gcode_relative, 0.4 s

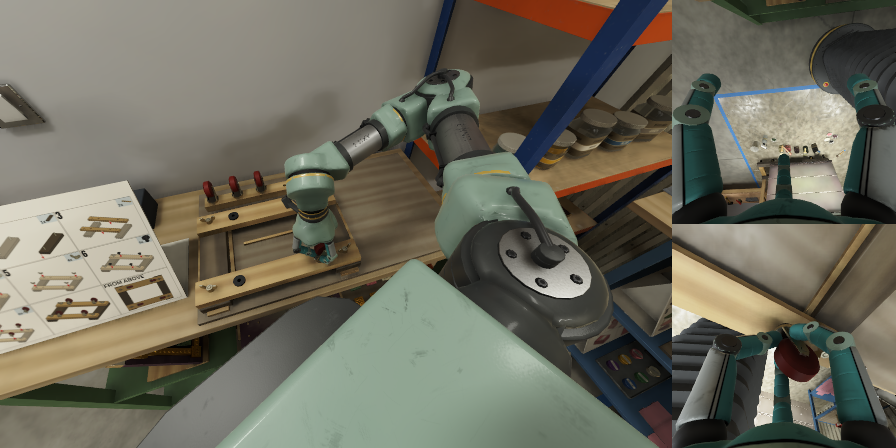R 342 -233 86, -1 0 -100, -43 -90 1, 17, tips 0 -11 142, 18 6 146, -19 7 146. L 347 395 282, 0 0 -100, 0 -100 0, 142, tips 0 82 147, 71 -41 147, -71 -41 147. Base. Head -42 52. Camera 80 -51 604, 45 -42 -79, -68 -74 0

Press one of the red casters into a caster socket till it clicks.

T1 G91 G1 X-0.1 Y0.2 Z-2.2 A0.0 B0.0 C0.0 S20.7
T1 M100 (thumb) 0.0 -3.2 0.5
T1 M100 (index) 19.0 6.1 7.9
T1 M100 (middle) -20.1 7.0 8.6
T2 G91 G1 X-0.4 Y0.1 Z0.1
